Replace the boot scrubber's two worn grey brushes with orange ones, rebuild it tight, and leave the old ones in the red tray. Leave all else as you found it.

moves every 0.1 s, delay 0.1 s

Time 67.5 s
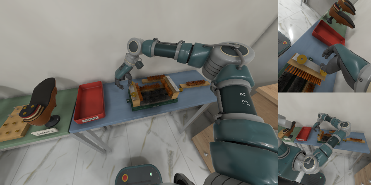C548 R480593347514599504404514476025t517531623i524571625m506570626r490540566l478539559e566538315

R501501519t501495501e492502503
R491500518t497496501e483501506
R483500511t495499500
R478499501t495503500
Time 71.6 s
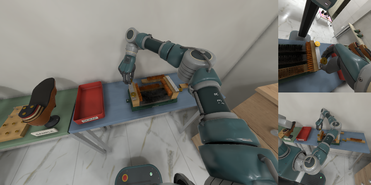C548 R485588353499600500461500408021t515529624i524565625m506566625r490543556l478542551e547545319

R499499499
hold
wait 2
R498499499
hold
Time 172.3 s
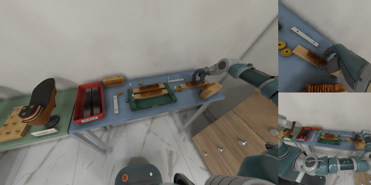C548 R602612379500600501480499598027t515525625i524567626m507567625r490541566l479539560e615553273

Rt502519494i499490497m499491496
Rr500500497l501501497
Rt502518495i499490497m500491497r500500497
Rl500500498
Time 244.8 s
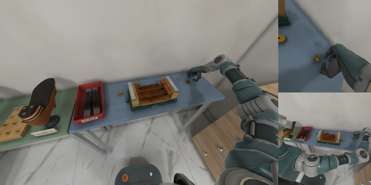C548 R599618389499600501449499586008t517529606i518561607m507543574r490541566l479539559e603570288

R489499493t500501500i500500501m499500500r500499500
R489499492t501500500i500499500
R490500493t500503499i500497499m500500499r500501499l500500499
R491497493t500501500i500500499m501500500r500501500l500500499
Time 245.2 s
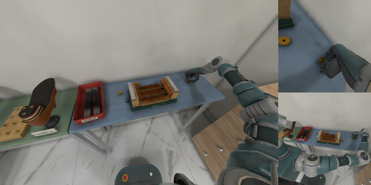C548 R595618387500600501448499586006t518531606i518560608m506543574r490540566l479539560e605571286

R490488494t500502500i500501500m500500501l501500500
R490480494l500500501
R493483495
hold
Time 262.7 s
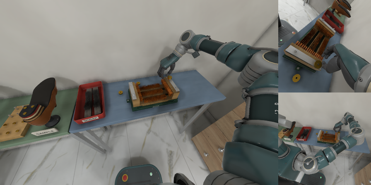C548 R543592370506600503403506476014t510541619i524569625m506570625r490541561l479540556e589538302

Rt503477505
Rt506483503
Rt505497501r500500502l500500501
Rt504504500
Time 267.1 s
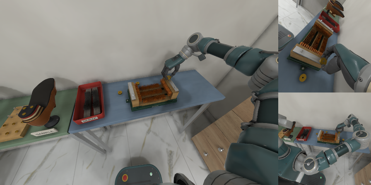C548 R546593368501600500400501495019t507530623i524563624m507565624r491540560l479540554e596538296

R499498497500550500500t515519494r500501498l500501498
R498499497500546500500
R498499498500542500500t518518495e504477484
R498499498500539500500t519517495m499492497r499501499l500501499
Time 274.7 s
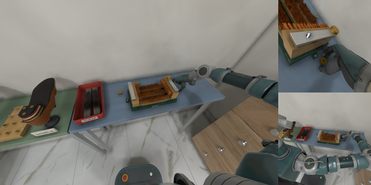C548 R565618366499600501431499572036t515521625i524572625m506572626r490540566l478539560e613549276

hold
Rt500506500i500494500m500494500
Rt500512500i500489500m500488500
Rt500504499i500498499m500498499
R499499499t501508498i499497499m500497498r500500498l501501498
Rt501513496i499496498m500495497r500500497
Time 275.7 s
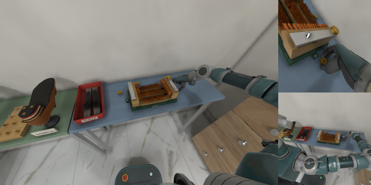C548 R565618366499600501431499572022t515529624i524565625m506566625r490540563l479540557e613549277

Rr500500497l500500498
R499499499500500499500m500496499l500501498
Rr500501497l500501498
R499492499
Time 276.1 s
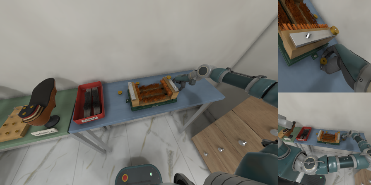C548 R565618366500600501431499572022t515528624i524565625m506566625r491540559l479540554e613549277

R499479499t500508498l500501498
R499462499500498500500r499501499
R498448498500496500500
R497440497500491500500t501510498i499496499m500494498r499501499l500500499
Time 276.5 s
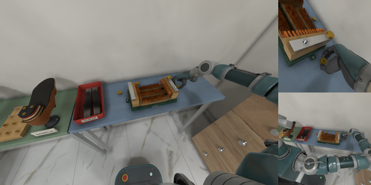C548 R564610366500600501430499571022t515528624i524565625m506566625r490541557l478541552e613548275

R496438495500485500500t501511498i499495499r500501499
R494441492500475500500t501513497i499494499m500493498e493485509
R492445488500463500500r500501499e487483519
R489455485500454500500i499493498m500492497e482485526
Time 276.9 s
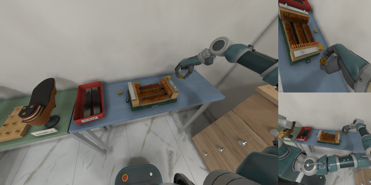C548 R563586364500600501416499555022t515529624i524565625m506566625r490542556l478542551e612543276

R487470484500449500500e477488532
R487485484499447500500
R488496483499447499500
R488506483499447499500
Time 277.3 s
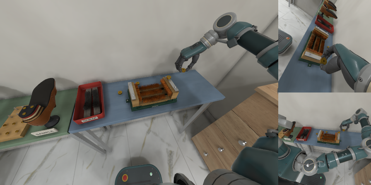C548 R559572358500600502401500488021t515529624i524564625m506566625r490543556l478542551e604538287

R488513482500447500500e476501526
R488520483499447500500e477501522
R488526483499449499500e480504519
R489528485499457499500e485503513
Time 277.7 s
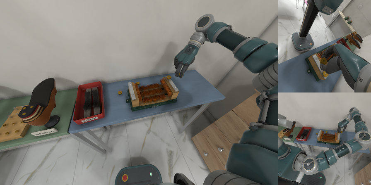C548 R555577351499600502436501423021t515529624i524564625m506566625r490543556l478542551e595538297

R493527489500471500500e491501508
R497519494500484500500e495501504
R499509497
Rt501509498i499496499m500495499
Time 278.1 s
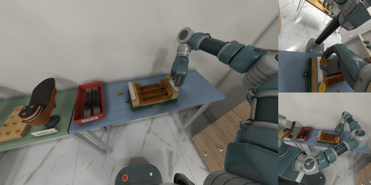C548 R552587347499600501476501403021t515529624i524564625m506566625r490543556l478542551e591539301

R498499499500500500500
hold
R499500498
R500500498
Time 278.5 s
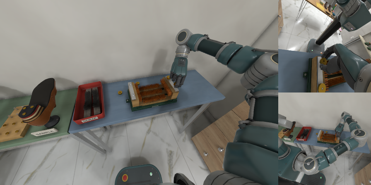C548 R552588347499600501478501403022t515528624i523564625m506566626r490543556l478542551e591539301

R500502498
R500505498
R499507498
R499506499
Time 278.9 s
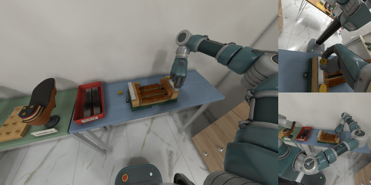C548 R552589347499600501478501403022t515528624i523564625m506566626r490543556l478542551e591539301

R499505499
R499504499
R499503498
hold
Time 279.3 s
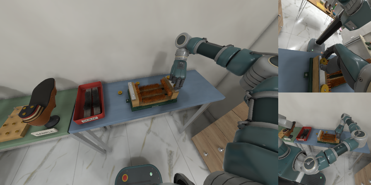C548 R552592347499600501477501403022t515528624i523564625m506566626r490543556l478542551e591541301

hold
R499499499500504500500t501512497m500494498
R498499499500510500500t501513497i500495499
R498499498500521500500e508500494
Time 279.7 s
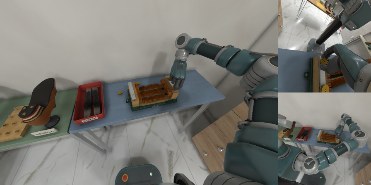C548 R552592347499600501476501403022t515528624i523564625m506566626r490543556l478542551e592541301

R498499498500530500500
R498499498500537500500t501512497
R498499498500541500500t501511497i499496499m499495498
R498499499500543500500t501510498i499497499e525503473
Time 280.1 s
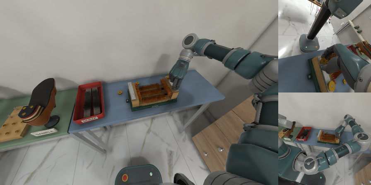C548 R552592346500600501441500420022t515528624i524564625m507566626r490543556l478542551e597541296

R498499499501543500500t502509498
R498499499501543500500m500496499
R498499499500543501500e523503467
R498499499500544501500t501510497
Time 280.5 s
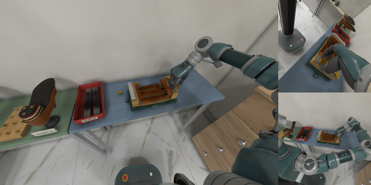C548 R551592347500600501405500469022t515528625i524564625m506565625r490543556l478542551e607543284

R498499499500541500500
R498499499500526500500t501512497
Rt502515496i499495498m500494497
Rt502519495i499493498m500492497
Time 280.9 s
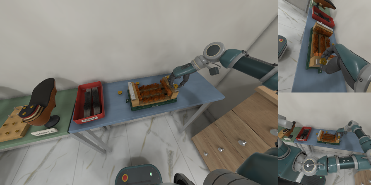C548 R551592347500600500402499521022t515527624i524564625m506565626r490543556l478542551e614544273

R499499499501500500500
Rt502520494
Rt502519494
R498499500500499500500t502513497i499495499m499494498
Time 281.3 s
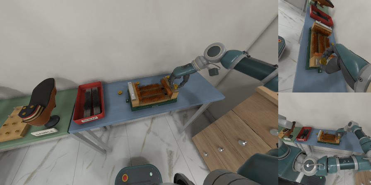C548 R551592347499600501403499523021t515528624i524563625m507565625r490543556l478542551e615544272

R499501500500495500500t500505499i500498499m500498499
R499502499500488500500t500499500i500501500m500501500
R499502499500472499500t500499500i500502500m500502500
R499501499500459499500t499499500i500502500m500502500e481494532
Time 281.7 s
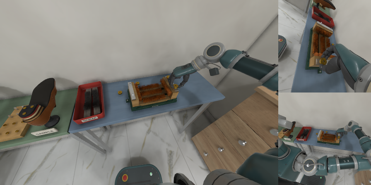C548 R551592347499600501401499516023t515527625i524564625m507565625r490543556l478542551e614544274

R499500500499468500500t499498500i500502500m500503500
Rt499497500i500504500m500504500
R500499497500497500500t500497499i500503500
R500499498r500499501l500499501
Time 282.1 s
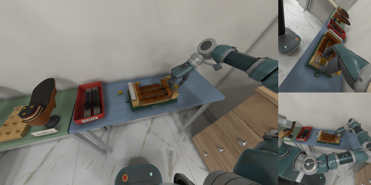C548 R551593347500600501403500477029t515524625i524567625m506569625r490543556l478542551e609543282

Rt500500499i500501500r500499502
R498500498500500499500t500501500r500498506l501498505
R492502490501500493500i500501501r500499504l501499504
R486502482503500488500l501498504
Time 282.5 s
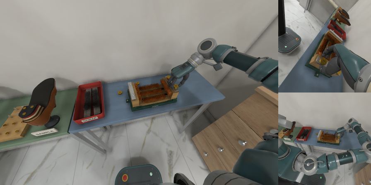C548 R551593347500600501403500476033t515522624i524569625m506571625r490541558l478540553e609543282

R480501483503499489500r500500502l500500504
R478500490502500494500
R478500502t500506500r500500502l501500502
R482499512t498508500r500500502l501500501e488494515
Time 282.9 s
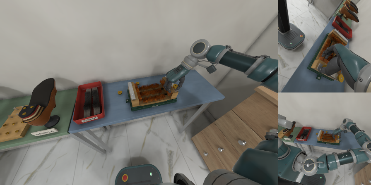C548 R546594341513599504404514476038t517518625i524570626m506571625r490541562l478539558e608541283

R491499519500499500500t494507500r500500502
R501500522t490504499r500500502
R512501516t491498500
R519500508t494495500
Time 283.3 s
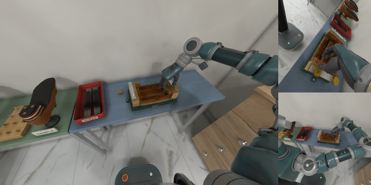C548 R542594347514599504404515476025t517530624i524570626m506571625r490541565l479539559e604539289

R519499495t498495500
R515499486t502493501
R507499479t505494501
R497498477t508497501
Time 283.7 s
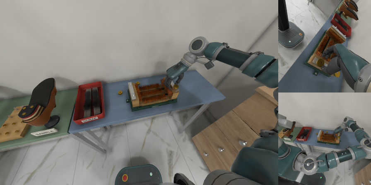C548 R549594347514599504404514476032t507524624i524570626m506571625r490541565l479539559e606540285

R486498482t509501500e503498495
R480499491t507505500e497495503
R478499503t504507500
R482500512t500507500
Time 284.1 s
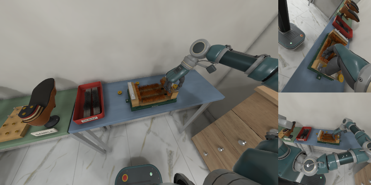C548 R545594341514599504404515476038t518518625i524570626m506571625r490541565l479539559e608540283

R491500518t496507499
R501500521
R512500517t490499500
R519500508t491494501
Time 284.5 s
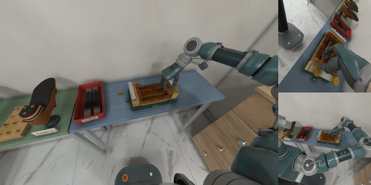C548 R542594347514599504404514476025t521531623i524570626m506571625r490541565l479539559e604539289

R521500496t494491501
R517500486t498489502
R508500479t503490502
R498499477t507494501e509500487
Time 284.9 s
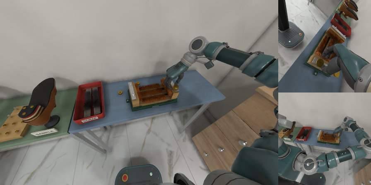C548 R549594347514599504404514476031t507524623i524570626m506571625r490541565l479539559e606540285

R487499482t508500501
R480499490t507504500
R479499502t504507500
R483499512t501509499
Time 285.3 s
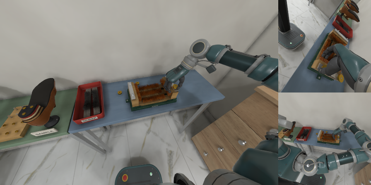C548 R545594341514599504404515476041t517514625i524570626m506571625r490541565l479539559e608540283

R491499519t496510499
R499500522t492510499
R509500519t486509499
R515500514t479507500e501500499
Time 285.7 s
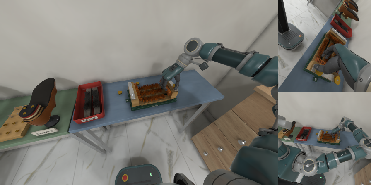C548 R542594347514599503404515477034t537521623i524570626m506571625r490541565l479539559e604540289

R518500505t474501501e507500491
R516500497t472494502
R510500490t471488503
R501501487t472482503
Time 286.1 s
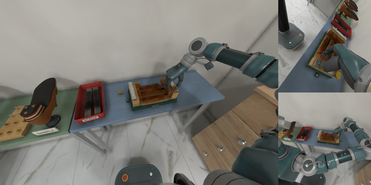C548 R548594346514599503404514477017t531539620i524570626m506571625r490541565l479539559e607540286

R491501490t471482501
R483500495t475484499
R480500506t479488498
R481499516
